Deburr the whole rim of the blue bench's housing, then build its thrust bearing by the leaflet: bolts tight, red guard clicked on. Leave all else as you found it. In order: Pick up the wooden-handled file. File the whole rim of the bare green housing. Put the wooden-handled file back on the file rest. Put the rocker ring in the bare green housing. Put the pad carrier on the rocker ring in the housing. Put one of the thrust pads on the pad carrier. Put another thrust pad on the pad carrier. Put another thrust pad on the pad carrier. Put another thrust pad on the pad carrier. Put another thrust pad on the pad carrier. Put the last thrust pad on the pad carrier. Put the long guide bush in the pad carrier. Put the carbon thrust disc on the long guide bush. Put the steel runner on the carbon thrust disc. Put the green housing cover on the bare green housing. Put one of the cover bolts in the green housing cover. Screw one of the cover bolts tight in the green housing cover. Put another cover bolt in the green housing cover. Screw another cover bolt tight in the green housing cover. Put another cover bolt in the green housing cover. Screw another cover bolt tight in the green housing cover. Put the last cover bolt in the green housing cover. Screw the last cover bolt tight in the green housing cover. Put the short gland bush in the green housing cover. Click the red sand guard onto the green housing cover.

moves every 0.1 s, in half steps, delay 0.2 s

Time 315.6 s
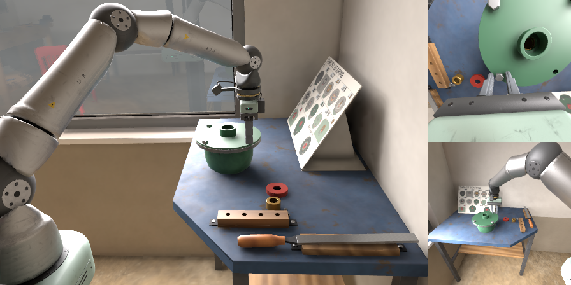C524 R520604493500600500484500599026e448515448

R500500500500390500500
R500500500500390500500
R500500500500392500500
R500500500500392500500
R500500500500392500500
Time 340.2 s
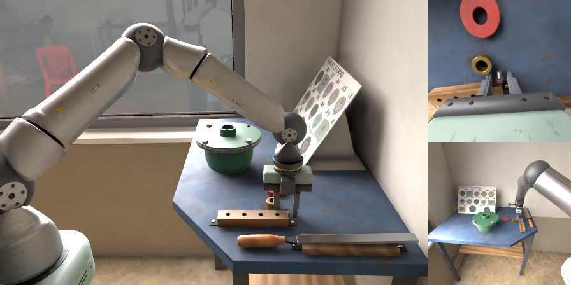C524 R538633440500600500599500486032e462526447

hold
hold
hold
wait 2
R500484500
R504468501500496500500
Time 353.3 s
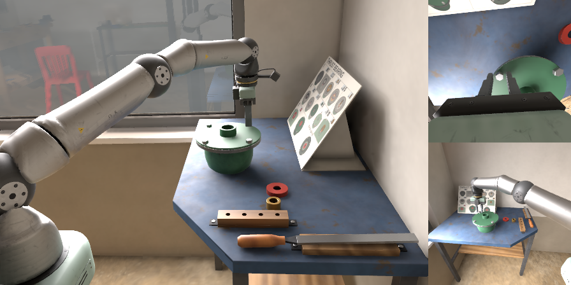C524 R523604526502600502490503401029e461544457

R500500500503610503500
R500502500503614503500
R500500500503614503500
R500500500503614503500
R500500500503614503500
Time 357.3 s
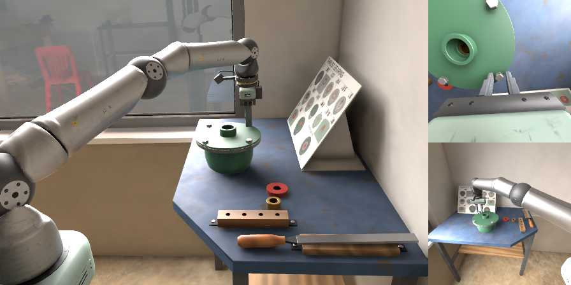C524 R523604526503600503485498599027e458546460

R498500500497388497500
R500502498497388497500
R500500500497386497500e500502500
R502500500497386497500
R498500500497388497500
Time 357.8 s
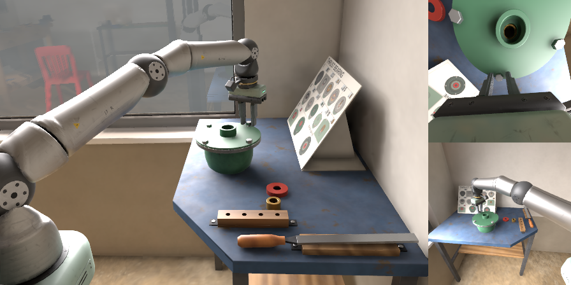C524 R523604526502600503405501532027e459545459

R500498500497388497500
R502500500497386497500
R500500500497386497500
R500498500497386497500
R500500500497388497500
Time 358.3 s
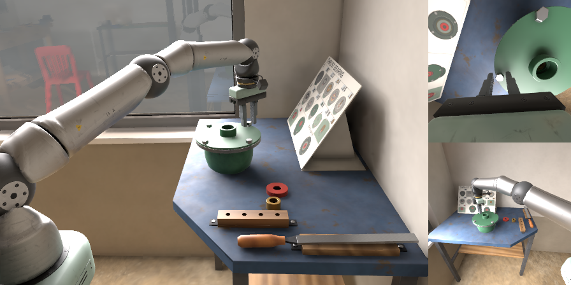C524 R523604526502600503428504431027e460544458

R500502500498396499500
R500500500500434498500
hold
hold
hold
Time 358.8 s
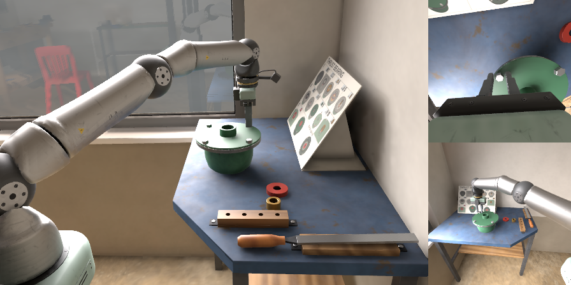C524 R523604526502600503492503400027e461544457

R500500500500548502473
R498500500501596504500
R498502500503612503500
R500502502503614503500
R500502502503614503500
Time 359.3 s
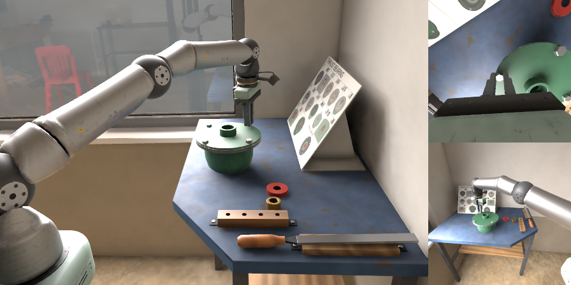C524 R523604526502600503438504421016e460544457

R500502502503614503500
R500502502503614503500
R500502502503612503500
R500502502503612503500
R500502502503614503500e489506507
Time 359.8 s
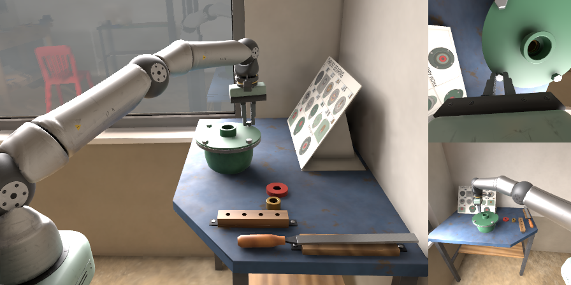C524 R523604526503600503402502518016e459545458

R500502502505614503500
R500502502505612503500
R500502502503614503500
R500502502503614503500
R500502502505614503500
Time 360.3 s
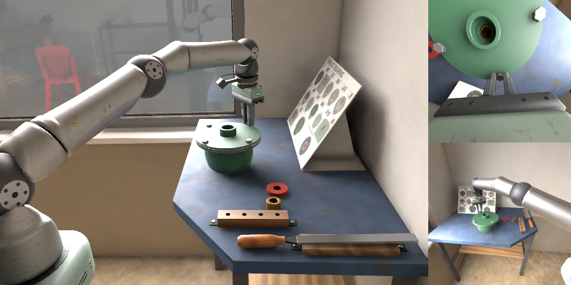C524 R523604526503600502471499596015e457546460

R500502502505614503500
R500502500503612503500
R500502500503612503500
R500502500505614503500
R500502500503614503500
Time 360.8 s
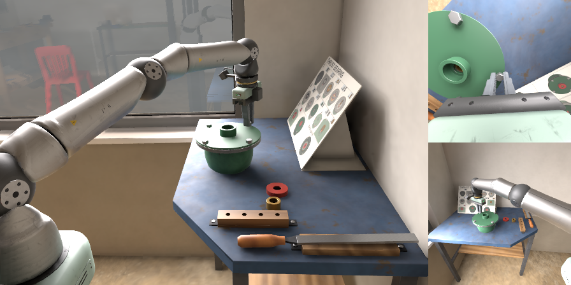C524 R523604526503600502571497570015e457547461

R500502500503614503500
R500502500503614503500
R500502500503614503500
R500502500503604503500
R500502500502564501500
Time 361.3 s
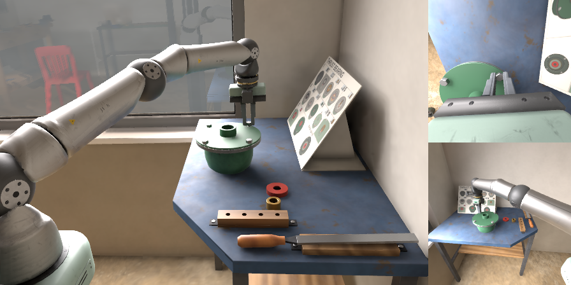C524 R523604526502600502595499469015e457548461

R500502500500514500511
R500502500498456500500
R500502500498408499500
R502498500499390496500
R499498502499388496500e497496503
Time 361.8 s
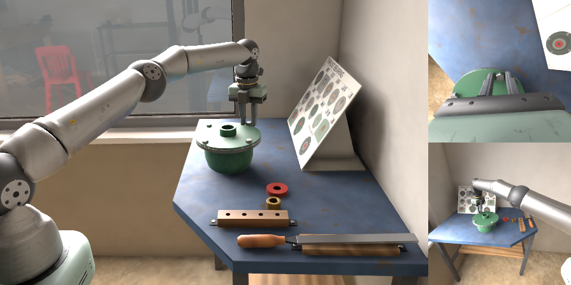C524 R523605526502600502597499476026e457548461

R500500500497386497500
R500500500497386497500
R501498498497388497500
R500500500497386497500
R499500502497386497500
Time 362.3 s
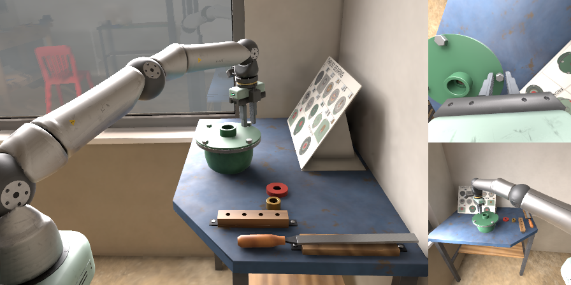C524 R523605526503600503566496575026e457546461

R500500500497388497500
R501500498495388497500
R500500500495386497500
R500500500498386499500
R500500500498386499500
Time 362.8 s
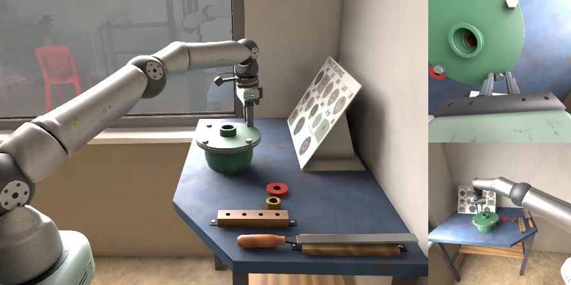C524 R523605526503600503464499593026e458546460

R500500500497388497500
R500502500497388497500e496496501
R500500500497388497500
R500500500497386497500
R500500500497386497500
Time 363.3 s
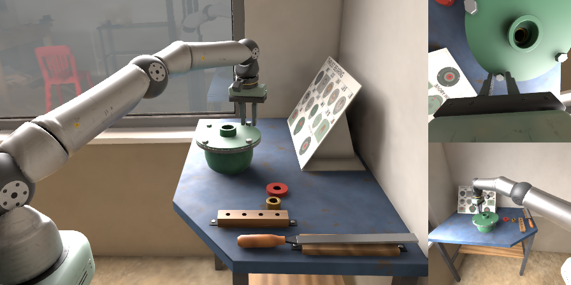C524 R523605526502600503401502511026e459545459

R500500500497388497500
R498500500497388497500
R500498500498386499500
R500498500498386499500
R502502500499394496500
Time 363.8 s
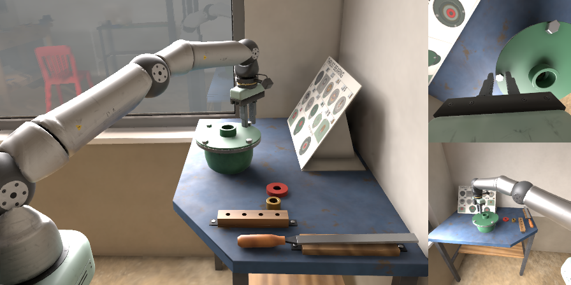C524 R523605526502600503444503417026e460545458

R498500500500436498500
R500498500500478500500
hold
R500500500
hold
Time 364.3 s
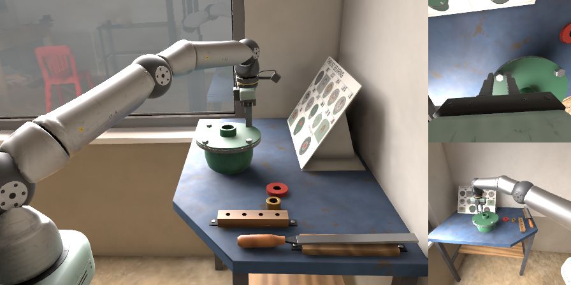C524 R523605526502600503492503400026e461544457

hold
R500500500500548500474
R500500500500598502500
R498500500503612503500
R500500502503614503500
R500500502503614503500
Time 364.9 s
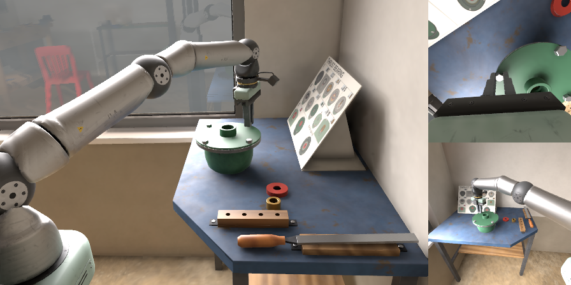C524 R523605526502600503438504421016e460544457

R500500502503614503500
R500500502503614503500
R500500502502612501500
R500500502505612503500
R500500502505614503500e490502509
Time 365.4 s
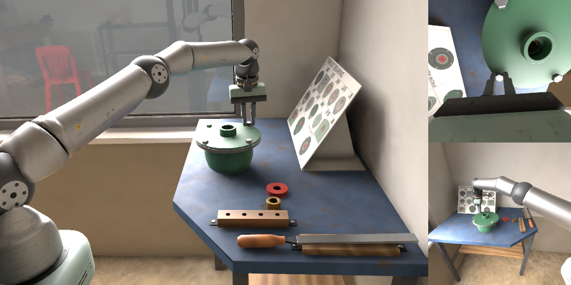C524 R523605526503600502402502518016e459545459

R500500502503614503500
R500500502503614503500
R500500502505614503500
R500500502505614503500
R500500502503614503500
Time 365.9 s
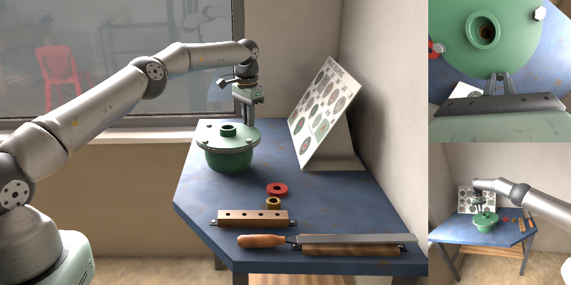C524 R523605526503600502471498596016e457546460

R500500500503614503500
R500500500505614503500
R500500500503612503500
R500500500503612503500
R500500500503614503500
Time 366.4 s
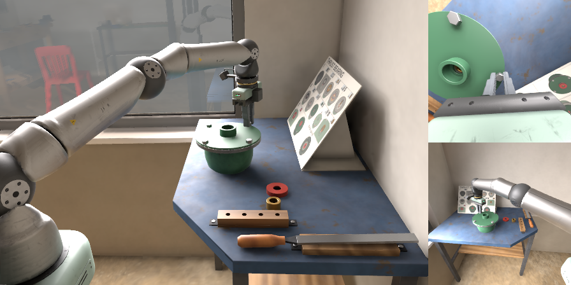C524 R523605526502600502572497570016e457547461

R500500500503614503500
R500500500503614503500
R500500500503614503500
R500500500503606503500
R500500500500564502500
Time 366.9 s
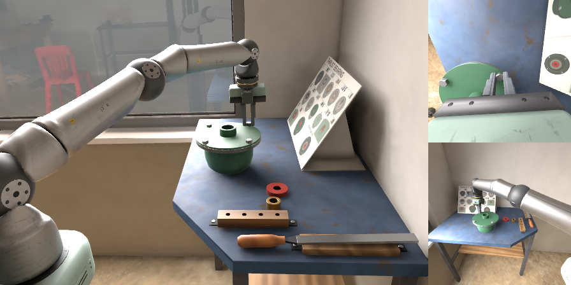C524 R523605526502600502595499468015e456547462

R500500500500514502511
R500500500500454500500
R500500500500408498500
R500500500497390497500
R500500500497388497500
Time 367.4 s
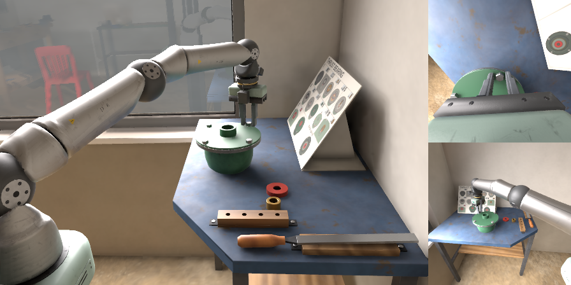C524 R523605526502600503597499476026e456547461

R500500500497386497500e500500502
R500500500497386497500
R498502500497388497500
R500500500498386499500
R500498500498386499500
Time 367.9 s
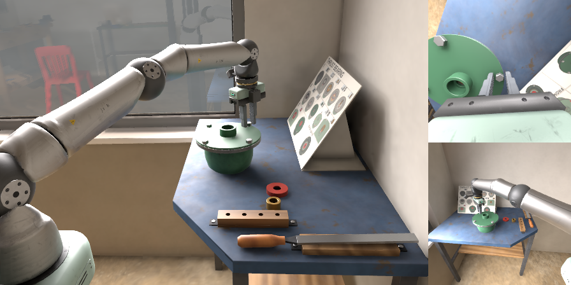C524 R523605526503600503567496574026e456546461

R502500500497386497500
R500500498497388497500
R500500500497388497500
R500500500497386497500
R500500500497386497500
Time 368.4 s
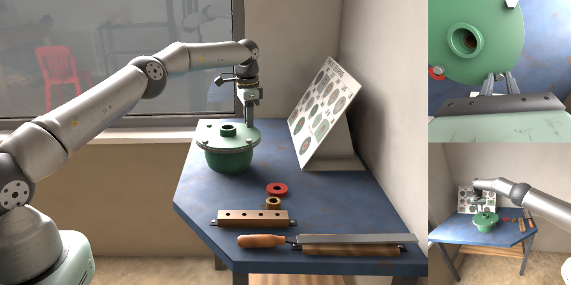C524 R523605526502600503465498594026e458545460

R500500500497388497500
R500500500497388497500
R500500500497386497500e500500500
R500500500497386497500
R498500500497386497500
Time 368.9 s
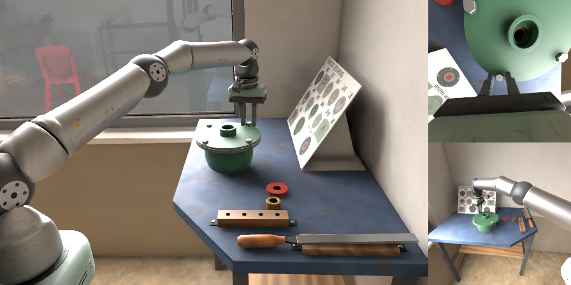C524 R523605526502600503401502512026e459545459

R500498500497388497500
R500500500497388497500
R500502500497386497500
R500500500497386497500
R500498500498396499500
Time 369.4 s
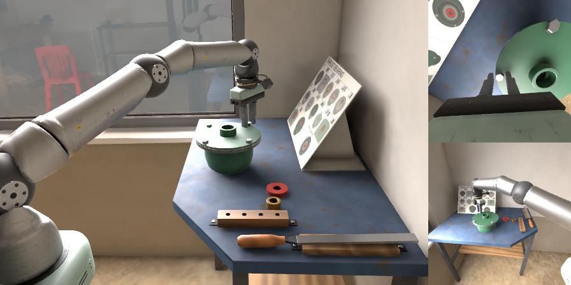C524 R523605526502600503444504417026e460544458

R500500500498436499500
R500502500500478500500
hold
hold
R500500500500550500474
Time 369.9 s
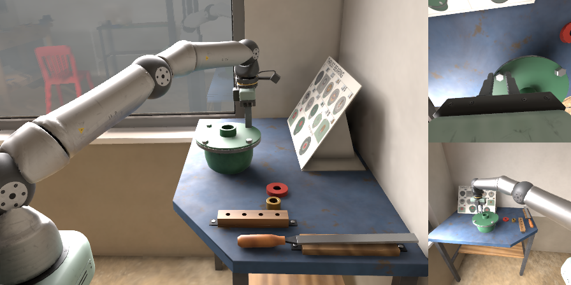C524 R523605526502600503491503400026e461545457

R500500500502598501500
R500500502503612503500
R500500500503612503500
R500500500503612503500
R500500500503614503500
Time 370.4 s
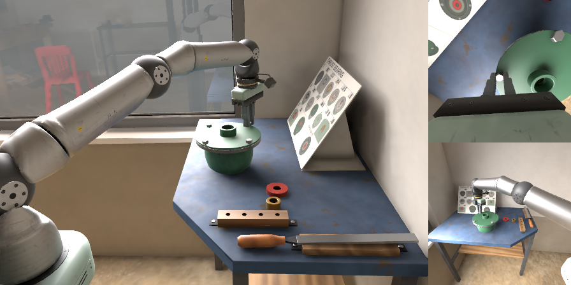C524 R523605526502600503422503437016e460545458

R500500500503614503500
R500500500503614503500
R500500500503612503500
R500500500503612503500e492506510
R500500500503614503500
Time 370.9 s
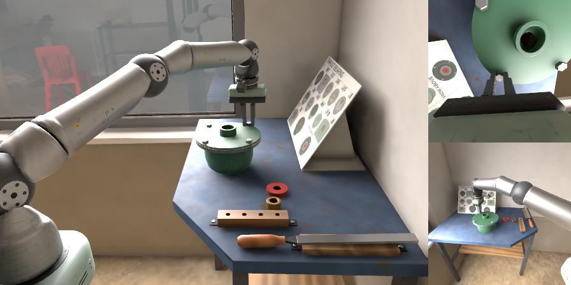C524 R523605526503600503408502540016e459545459

R500500500503614503500
R500500500505612503500
R500500500505614503500
R500500500503614503500
R500500500503614503500
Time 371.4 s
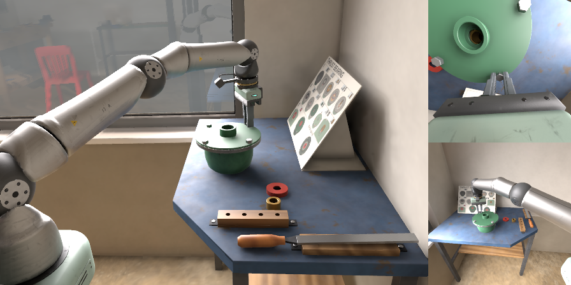C524 R523605526503600503493498600016e457545460

R500500500503612503500
R500500500503612503500
R500500500505614503500
R500500500505614503500
R500500502503614503500
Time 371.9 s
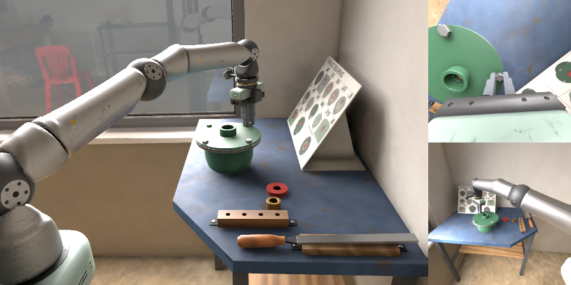C524 R523605526502600502585497552016e457547461

R500500502503614503500
R500500500503612503500
R500500500503604503500
R500500500502564501500
R500500502502514501511
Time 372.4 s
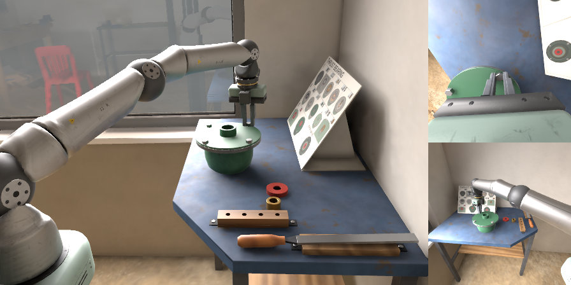C524 R523605526502600502587499451016e456548462

R500500502500456500500
R500500500498410499500
R500500500497390497500
R500500500497386497500e494500501
R500500500497386497500
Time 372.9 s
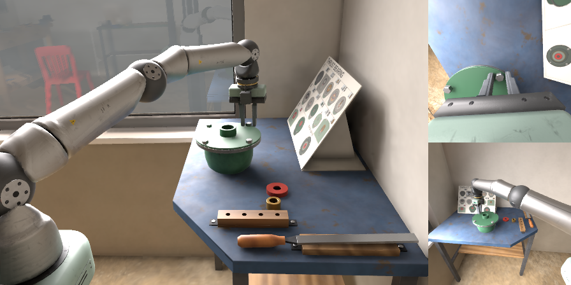C524 R523605526502600502600498497027e457548461

R500500500497386497500
R501500498498388499500
R500500500498388499500
R500500500497386497500
R500500500497386497500
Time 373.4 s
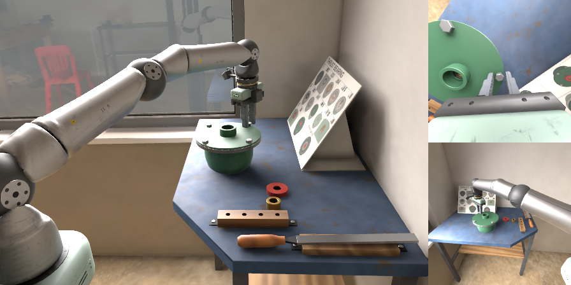C524 R523605526502600502549497587027e457547461

R498500500497388497500
R500500500497386497500
R500498500497386497500
R502500500498388499500
R500500500498388499500
